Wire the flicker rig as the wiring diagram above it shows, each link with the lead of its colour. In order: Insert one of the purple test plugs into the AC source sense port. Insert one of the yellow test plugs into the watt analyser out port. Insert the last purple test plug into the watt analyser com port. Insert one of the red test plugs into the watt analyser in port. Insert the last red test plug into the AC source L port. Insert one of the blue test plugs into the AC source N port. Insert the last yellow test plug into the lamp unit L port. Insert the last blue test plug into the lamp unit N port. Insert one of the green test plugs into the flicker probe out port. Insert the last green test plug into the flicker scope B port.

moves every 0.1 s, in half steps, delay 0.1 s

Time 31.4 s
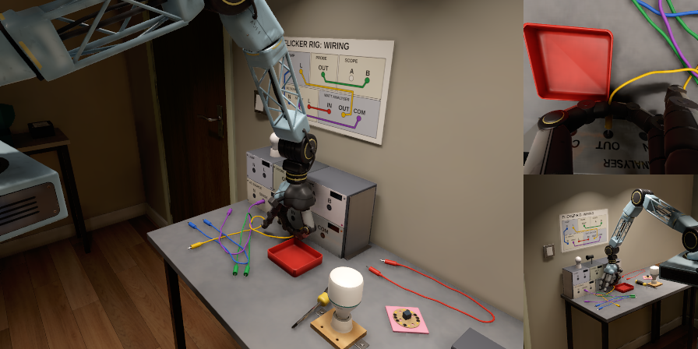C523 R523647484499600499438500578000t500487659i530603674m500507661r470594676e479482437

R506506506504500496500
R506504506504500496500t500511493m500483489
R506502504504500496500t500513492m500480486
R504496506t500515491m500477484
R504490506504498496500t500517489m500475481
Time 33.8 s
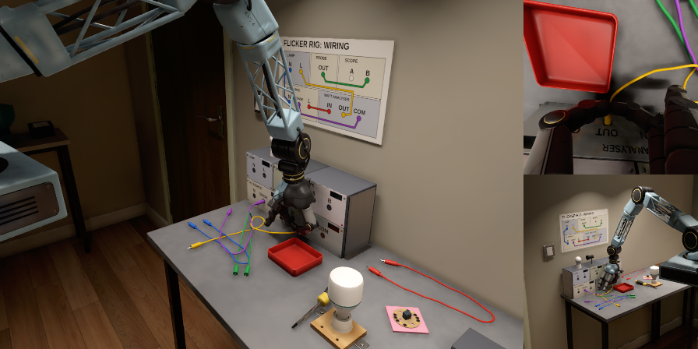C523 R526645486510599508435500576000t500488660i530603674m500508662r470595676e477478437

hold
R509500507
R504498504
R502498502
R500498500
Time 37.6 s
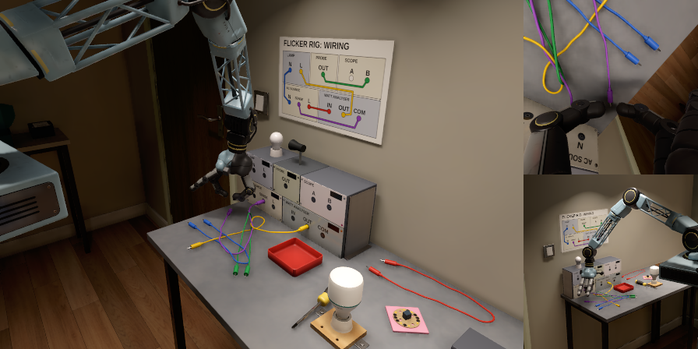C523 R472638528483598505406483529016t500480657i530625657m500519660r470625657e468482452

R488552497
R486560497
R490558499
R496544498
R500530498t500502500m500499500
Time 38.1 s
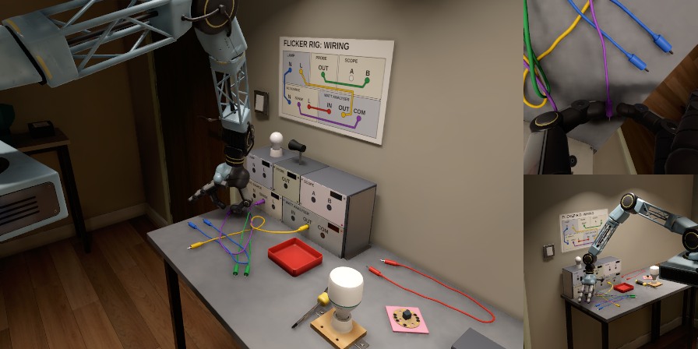C523 R470650528483598504406483528016t500480657i530625657m500519660r470625657e469490456

R502516500t500505500m500495500
R500508500
R500504500m500495500
R498506500t500503501m500495500
Rt500503501m500495500
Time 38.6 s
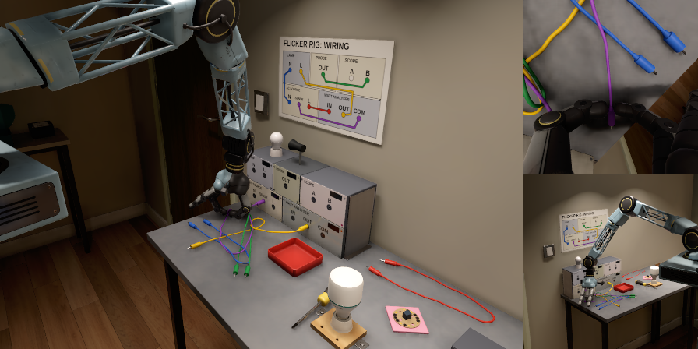C523 R470654528484599505406483528007t500484657i530625657m500514660r470625657e469494457

Rm500495500
Rt500502499i500499501m500494497r500499501
Rt500504498i500495504m500491495r500497503
R498500500t500502499i500495505m500495497r500496504
R498492500i500495504m500496498
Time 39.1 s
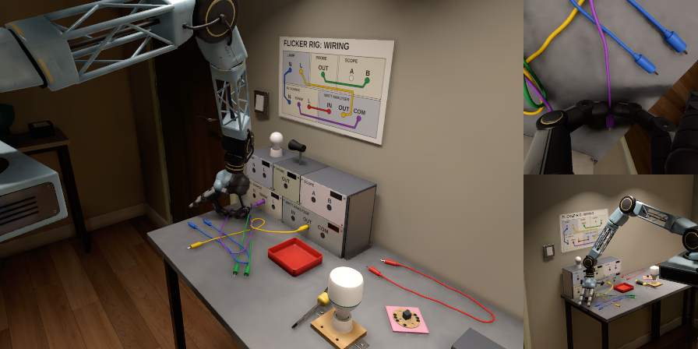C523 R470655528484599505406483528000t500487656i530624658m500509659r470624658e469494457

R498478500i500496503
R500464500m500496498
R500458500t500503499i500498502m500495498
R500460500i500498501r500500499
R500470500t500504499i500497502m500494497
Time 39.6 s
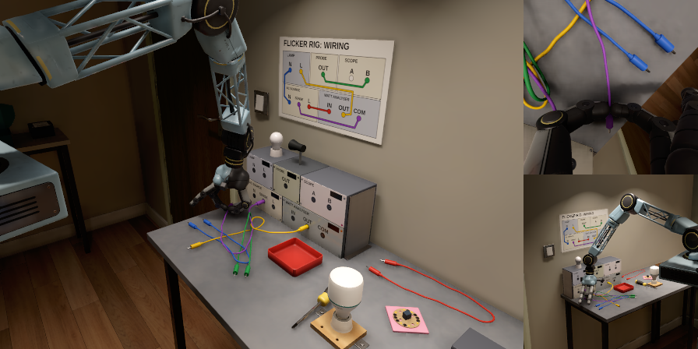C523 R470649528484599505406483528000t500487657i530618663m500508659r470619662e468489456

R500480498t500504498m500493496r500500499
Rt500505498i500498501m500492496r500502498
Rt500505497i500498501m500491495
Rt500506497i500498502m500490494r500504497
hold
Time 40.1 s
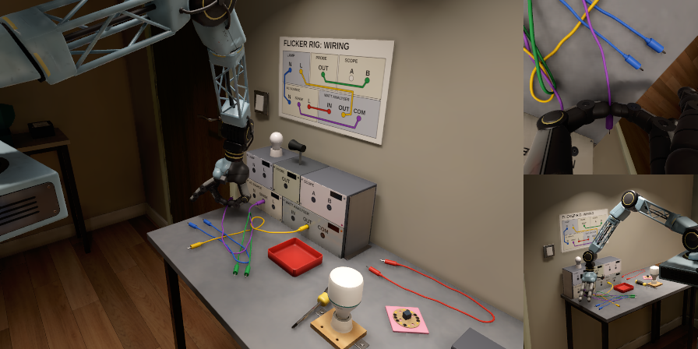C523 R470644527483599505406483528000t500487657i530613665m500508660r470613667e468486454

Rt500507496i500498502m500489493r500504497
hold
R502496498t500508496m500487493r500501499
R504490494
R507478485500504498500t500509495i500498501m500486491
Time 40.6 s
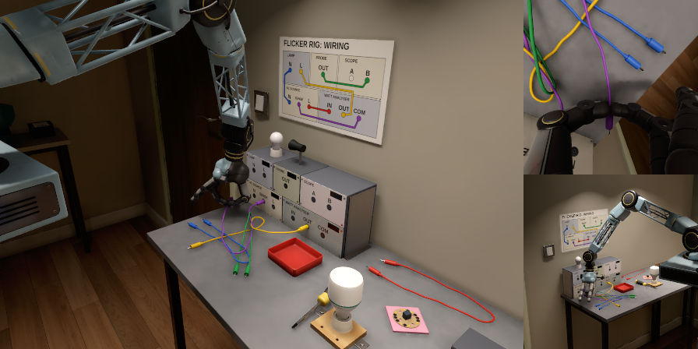C523 R470644527483598505406483528000t500487657i530612667m500508660r470616664e468486454

R510464477500508498500m500484490r500501499
R516448465500510498500t500510494i500498501
R523434454500514498500i500497502m500483489r500502499
R528428442500516496500
R535428433498518496500t500511493i500497502m500482488r500502498
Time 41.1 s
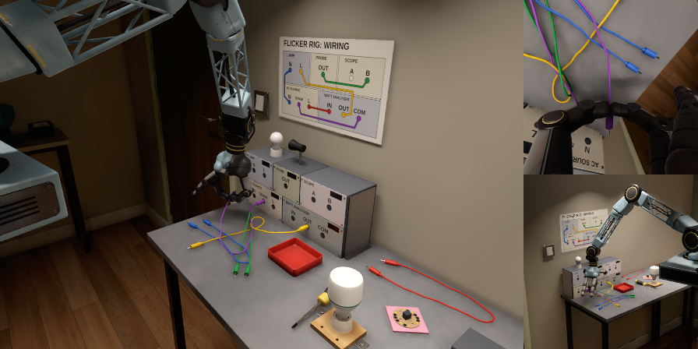C523 R473634521485599506407484535000t500488658i530609669m500508660r470612667e467475448

R545438427498518496500
R557452422498520498500t500512493i500498501m500480487r500498502
R562468417498520498500t500513492i500497501m500480486r500494504
R564480417498518496500
R566492417498518496500t500514491i500498501m500478485r500497502
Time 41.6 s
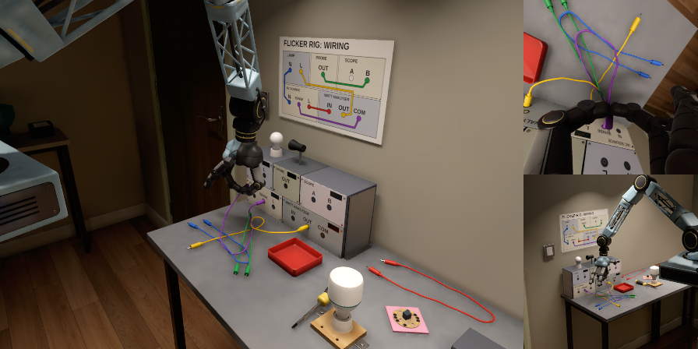C523 R485621502490599507414488550000t500488658i530605671m500508660r470612667e467459434

R571500419498518496500m500477484r500497502
R573510421496518496500t500515491i500498501r500497502
R573518425496518496500t500515490i500498501m500476483
R573528433498520496500
R574540439498520496500t500516490i500498501m500475482r500498501
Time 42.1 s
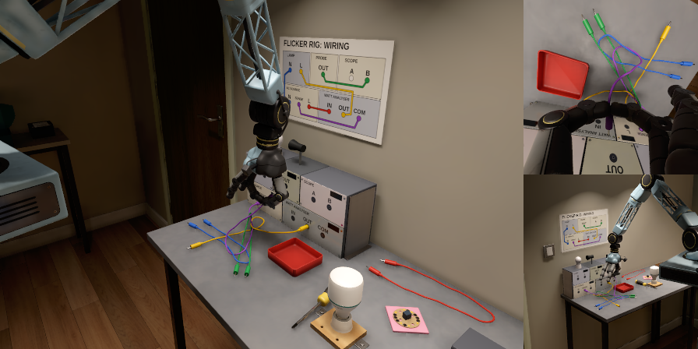C523 R502621482494600506422491563000t500488658i530602672m500508660r470606671e472457423

R572552447498518496500t500516489i500497502m500474481
R569562459498518494500
R566568467498518494500t500517488i500497501m500472479r500497501e529556514
R564570473498516496500e529562516
R559562484498512496500t500518487i500498501m500471478r500496502
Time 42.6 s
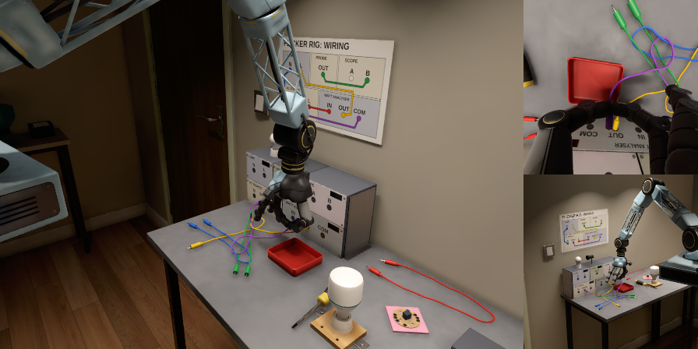C523 R520634470498600505434495575000t500488658i530599674m500508661r470604672e480468421

R550552499498508496500i500498501r500494503
R537534511
R523522514
R513510509
hold
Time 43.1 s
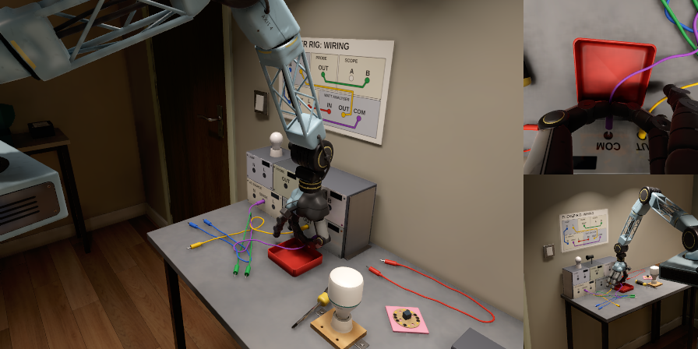C523 R531646469500600504439497579000t500488658i530596675m500508661r470597676e485480424

Rt500519487i500498501m500470477r500498501
R500500500
hold
hold
hold
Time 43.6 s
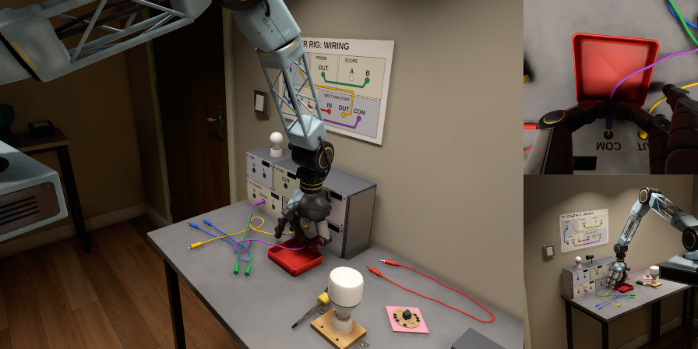C523 R532646470500600504438497579000t500488658i530595676m500508661r470595676e486481424

hold
hold
hold
hold
hold
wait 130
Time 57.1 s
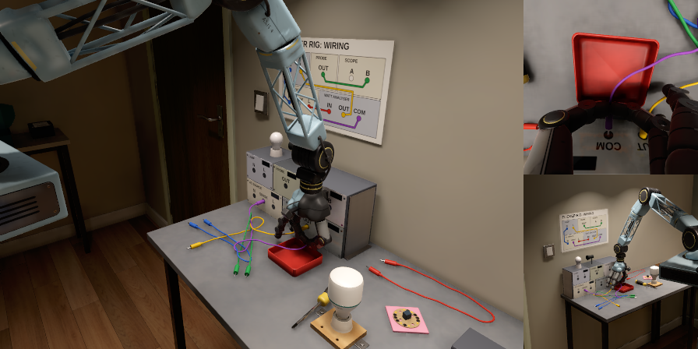C523 R532646470500600504438497579000t500488658i530595676m500508661r470595676e486481424

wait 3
R500500502500500502500
R502500502498500504500
R502502502496500506500
R502502504496500506500
R504504506
R506504506
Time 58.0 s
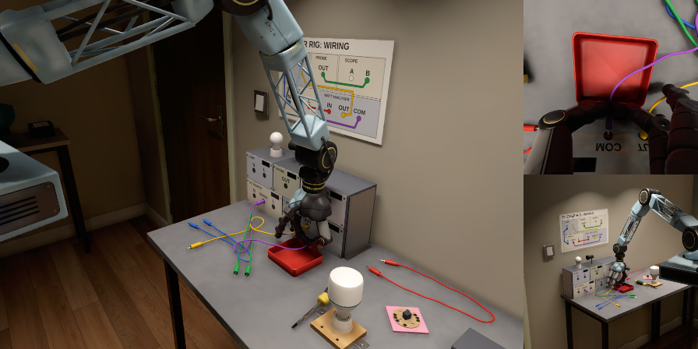C523 R532647470497600502438496579000t500488658i530595676m500508661r470595676e487483424

R508506505500500498500
R508506505502500496500
R506506506
R504504504504502496500
R504500504504500496500
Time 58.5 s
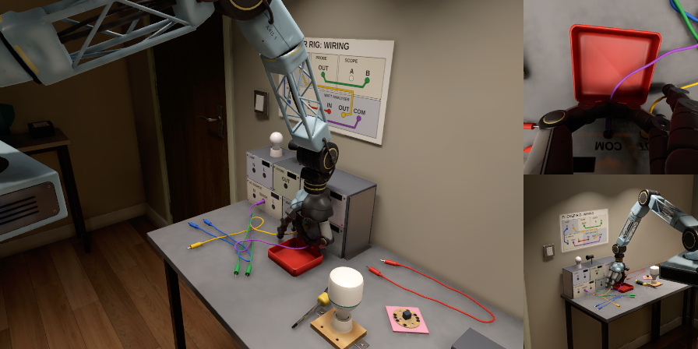C523 R534648471498600503438496579000t500489658i530595676m500508661r470595676e487484424

R504492504504498494500
R504488504504498494500
R506484506506498494500
R508484505508498493500t500518487m500471478
R511486507508498493500t500518487i500501500m500472479r500501499
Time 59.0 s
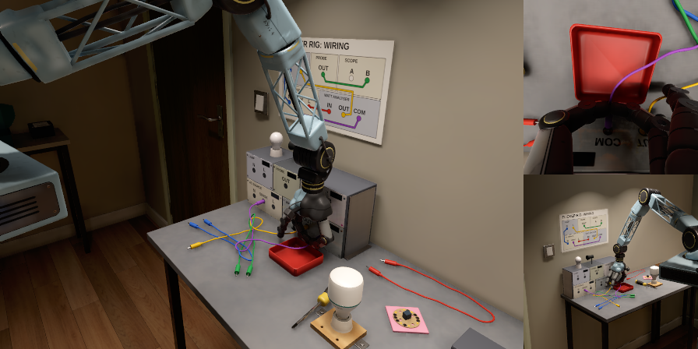C523 R534647472502600506438497578000t500488659i530595676m500508661r470595676e486482424

R511488507507496491500
R509490507507496491500t500519486i500501500m500471477r500502499
R513490509507496491500
R515488513505498492500t500520485i500499500m500470476
R517486513t500521485m500469475r500499500
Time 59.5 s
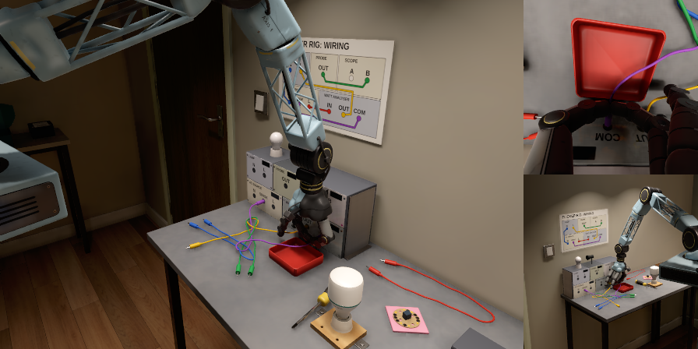C523 R535646472506599510435496576000t500488659i530597675m500508662r470596675e486480422

R513486511504500496500
hold
R513488511t500521484i500498501r500499501
hold
hold
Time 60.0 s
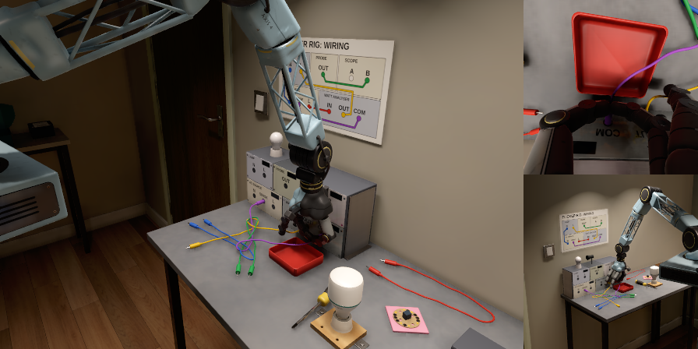C523 R536645473508599512435496576000t500488660i530597675m500508662r470595676e486479422

R513490511
R513494509
R513496509
R513498509
R513500511
R513502509
R509500507
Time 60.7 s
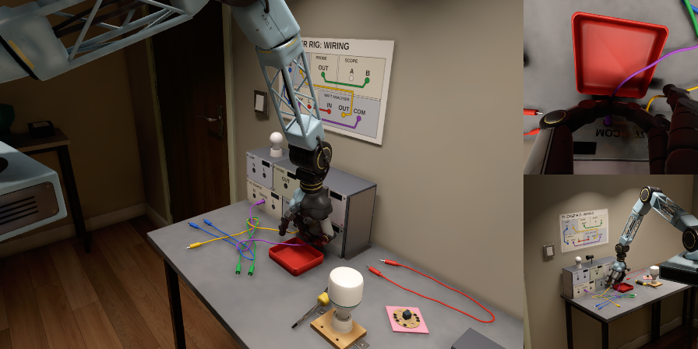C523 R536645473508599512435496576000t500488660i530596676m500508662r470595677e486480422

R504498504
R502498502
R500498500
hold
hold
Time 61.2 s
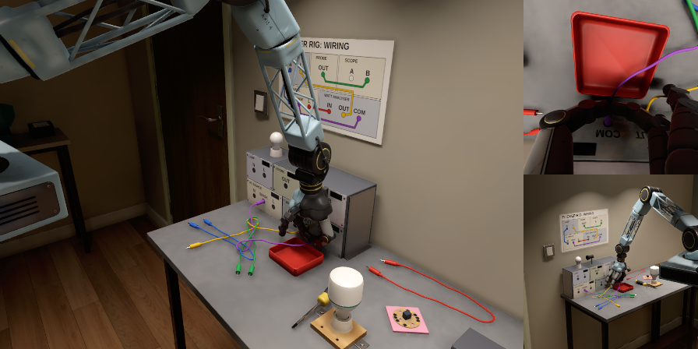C523 R536645473509599512435496576000t500489660i530596676m500508662r470595677e486479422

Rt500519486m500470477
R502498502t500514489i500506497m500478483r500507496
Rt500502496i500517491m500495493r500517491
R500496502t500493499i500522487m500507498r500522487
R498490500t500492499i500522485m500510498r500520487
R494480496t500499499m500503500r500513490
R483468485t500499500i500508493m500502501r500509492
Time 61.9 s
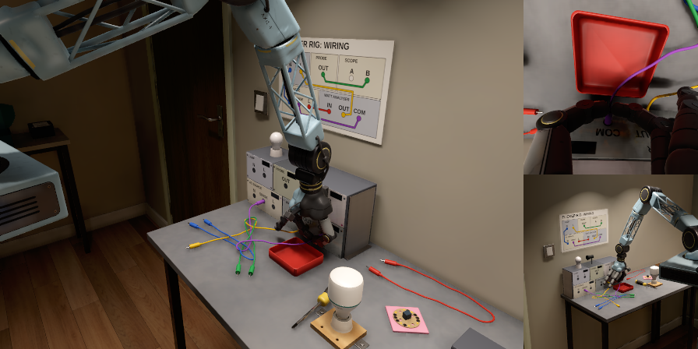C523 R536645473509599513435496576005t500484658i530617664m500513659r470616664e485478422

R476456474500498500500t500497500i500503497m500503501
R477444456500490502500t500495500m500505500r500505496
R486438439498480504500i500502498r500503497
R509446431498468506500i500504496r500504496
R531458434499462508500i500504496r500502498
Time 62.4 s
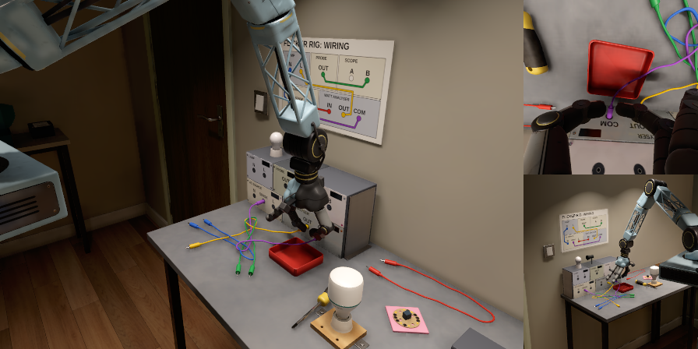C523 R531633465508599513430496572015t500480658i530622660m500518660r470623658e483467413

R546476439499458510500
R552486442497458510500
R552494446497458508500i500504496
R553498450497460508500
R555502452496460506500
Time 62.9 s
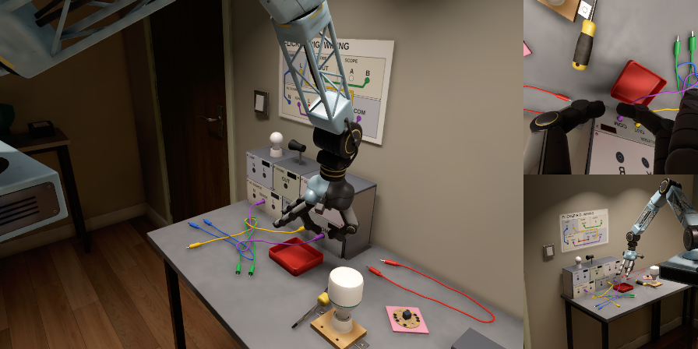C523 R541627450497599512410492543017t500479658i530622659m500519660r470625656e490470389

R555504456496460506500
R558506466496460506500
R558510474496460506500
R565516487496460506500
R568522501494460504500
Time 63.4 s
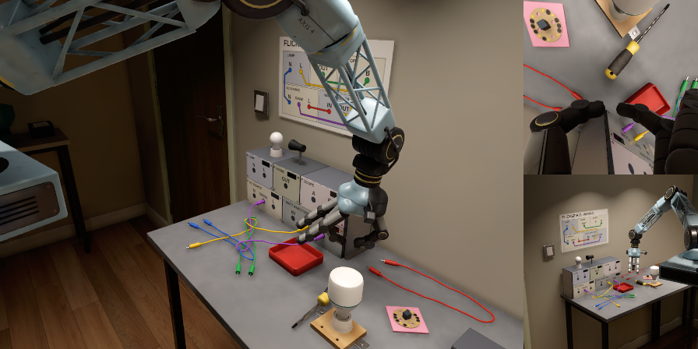C523 R554628439487599506401487509017t500479658i530622659m500519660r470625656e497484379

R573530517494462504500
R574534531494464502500
R566534533494468502500
R554528532494474500500
R536520524496482498500
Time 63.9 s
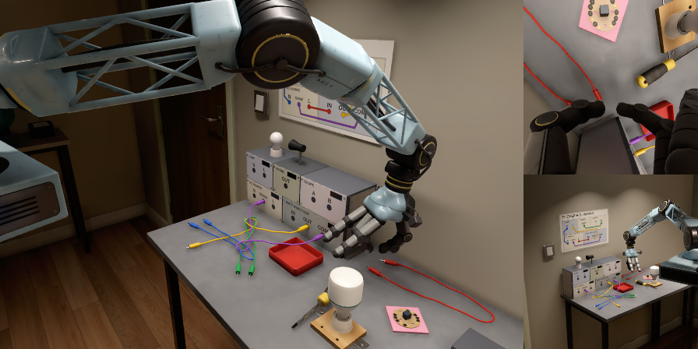C523 R572634443481598497404481478017t500479658i530622659m500519660r470625656e502508389

R521512515498490498500
R510504505
R504500502500498498500
R500500502
hold
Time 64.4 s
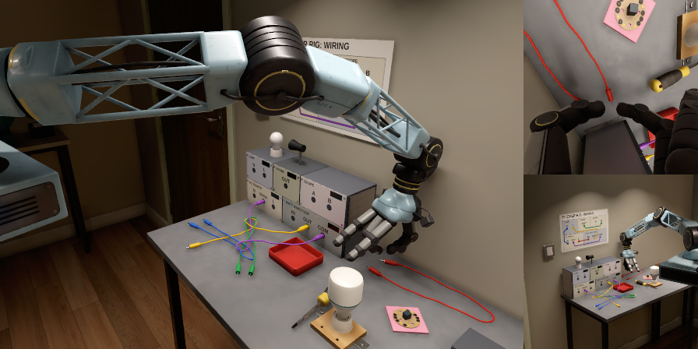C523 R578637446481598494407481470017t500479658i530622659m500519660r470625656e503517396

hold
R500506498
R500518496
R497536492500498502500
R495552490
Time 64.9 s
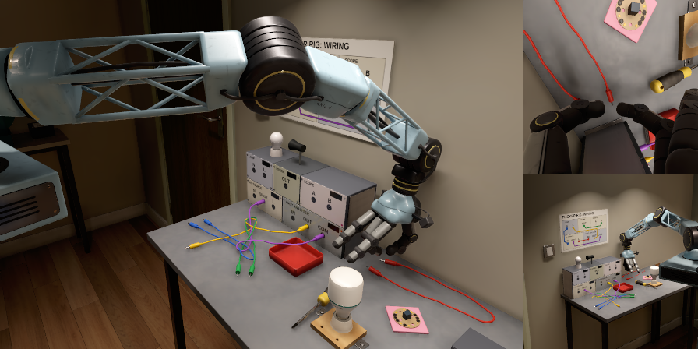C523 R577639445482598494407481469017t500479658i530622659m500519660r470625656e503518396

R495560490498498502500
R497556492
R498544496
R500530498500500500500t500502500i500503497m500498500
R500514500t500505500m500495500
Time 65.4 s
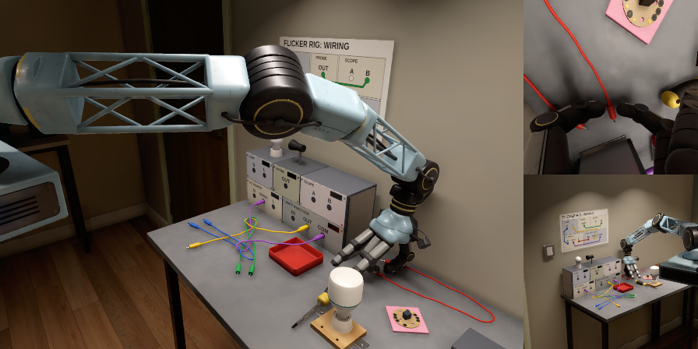C523 R577652444480598493407479468017t500479658i530622659m500519660r470625656e503528398

R500508500
R500504500t500504500m500495500
R500506500t500504500m500495500
R498506500m500495500
Rt500504500m500495500
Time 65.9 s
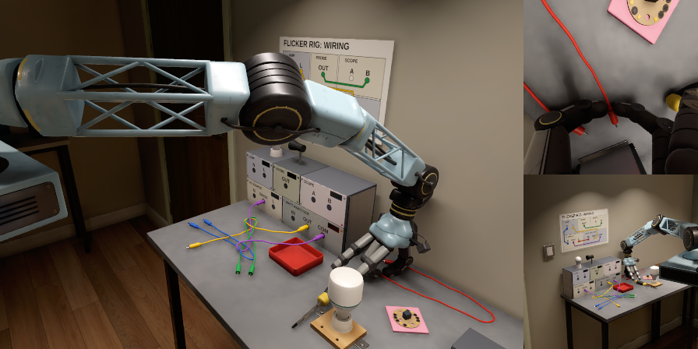C523 R577654444481598493407480468006t500484658i530621660m500513660r470625656e502531398

Rt500502498i500503497m500495497r500499501
Rt500503497i500500499m500493495r500494505
R498498500t500500499i500499500m500498498r500493506
R498490500t500502500m500496499r500494505
R500478500t500503500m500496499r500496503
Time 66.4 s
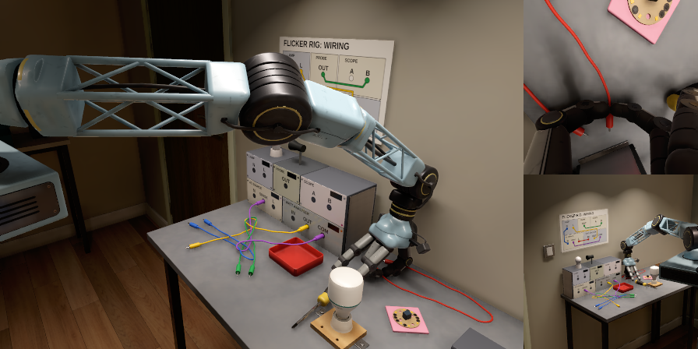C523 R577654444481598493407480468000t500486656i530617663m500509659r470621660e502530398

R500466500t500504499i500503497m500495498r500495503
R500458500t500504498i500502498m500494497r500494505
R500458500t500505498i500502499m500492496r500493505
R500468498i500502499m500491495r500493505
R500480500t500506497i500501499r500495503
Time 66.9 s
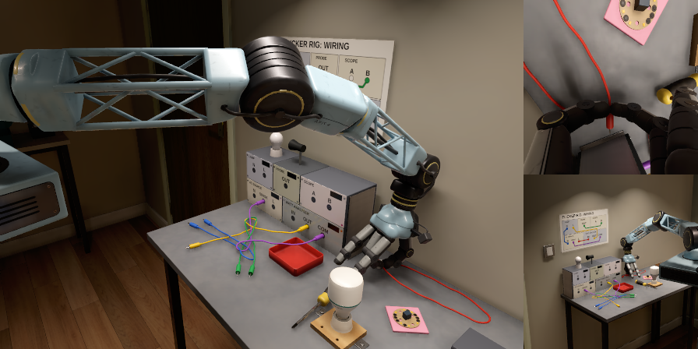C523 R577646444481598493407479468000t500487657i530613667m500508660r470613666e503524397

Ri500498501m500490494r500495503
Rt500507497i500498501m500489494r500495503
Rt500507496m500488493r500494503
R500498500t500508496i500502499r500494503
Rt500508495i500503498m500486492r500494503
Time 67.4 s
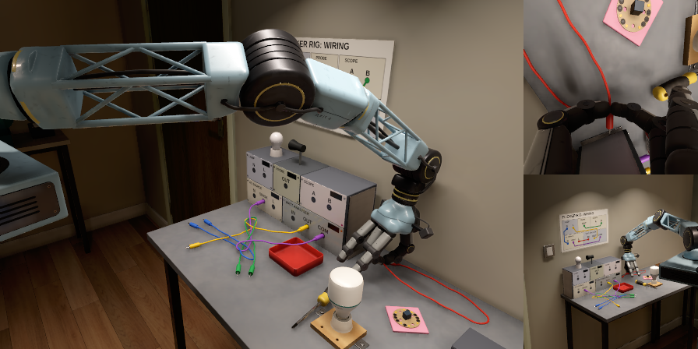C523 R577644443480598493407479468000t500488658i530607671m500508660r470604671e503522397

Ri500502498m500486491r500495503
Rt500509495i500501499r500495503
hold
R500492500
R498480500500498500500
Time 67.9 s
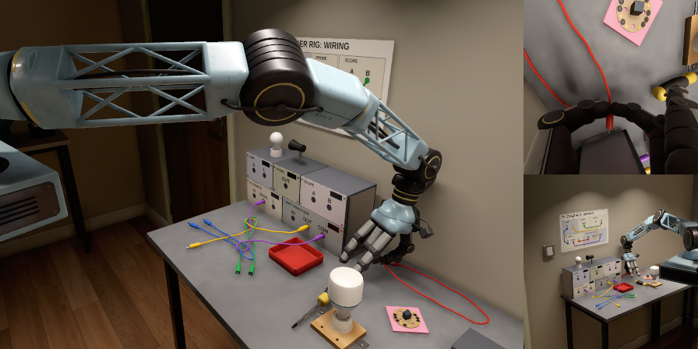C523 R577644443480598493408479468000t500488658i530604673m500508660r470597676e503522397

R498458500500496500500
R496440502500496500500
R496416502500494502500
R494402504500494502500
R494390502498492502500t500510494i500504497m500484490r500499500
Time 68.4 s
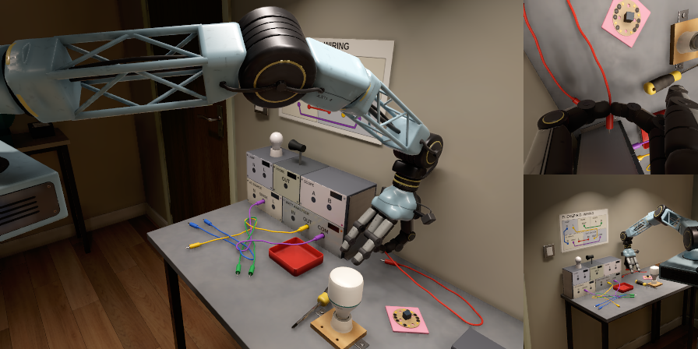C523 R576633444481598493409479465000t500488658i530604673m500508660r470596676e502512395

R494386502498492502500t500511493m500481488
R496384502498492502500t500510494i500504498m500484490r500498500
R494384502500494502500t500512493m500481488
R492386503500494502500t500513491m500478485e483436489
R490386505500494502500t500515490m500476483r500501500e483440489
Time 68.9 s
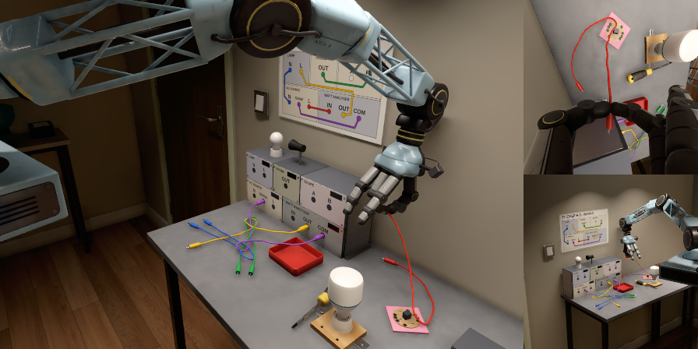C523 R575604444481598491411478460000t500488658i530605672m500508660r470594676e499493393

R487388509t500516490m500475482e479440493
R483386513498498502500t500516489r500502499e474438498
R475388516i500501499m500474481r500502499e474440500
R471390518t500517488m500473480
R467392520500504500500i500499500m500472479
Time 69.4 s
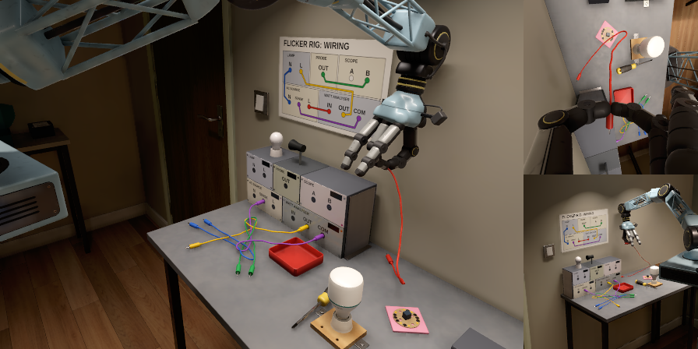C523 R571576447480598490413478457000t500488658i530607671m500508661r470595676e493477391

R463392523500506500500t500518488i500497502
R460394525500508500500t500517488i500495503m500473480r500499500
R460396525500508500500t500515490i500495503m500476483r500498501
R460398525502508500500t500516489i500497501m500474481
R456398523502508502500t500518487i500498501m500471478
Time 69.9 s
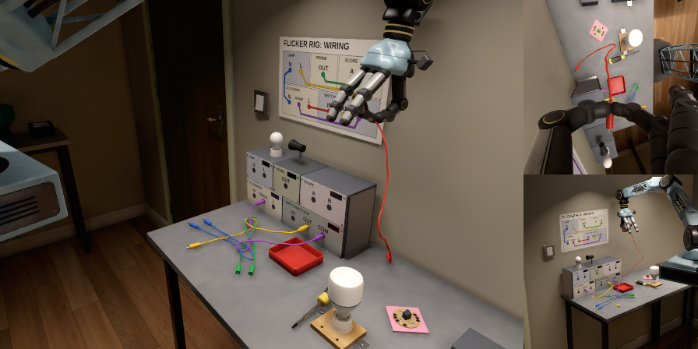C523 R562550452481598491410479461000t500488658i530603673m500508661r470595676e484461391

R449400520500510502500t500519487i500498501m500470477
R439406512500510500500i500496502
R422420501500512498500i500497501
R409434486502516498500
R400456475502518500500t500519486i500498501
